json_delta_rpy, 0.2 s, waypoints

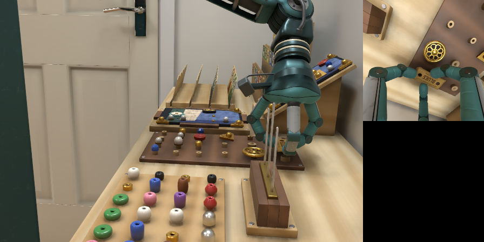R 340 -276 15, 0 0 -100, 53 85 0, 31, tips 0 -24 135, 21 12 136, -20 11 136. Base. Camera -111 -777 248, 42 86 -27, 90 -44 2

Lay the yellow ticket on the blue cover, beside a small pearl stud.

{"arm": {"position": {"x": -1.2, "y": 21.5, "z": 10.9}, "grip": 0.11, "thumb": {"thumb_x": 0.0, "thumb_y": 1.2, "thumb_z": -0.5}, "index": {"index_x": -3.0, "index_y": -2.0, "index_z": -1.3}, "middle": {"middle_x": 3.3, "middle_y": -1.6, "middle_z": -1.6}}}
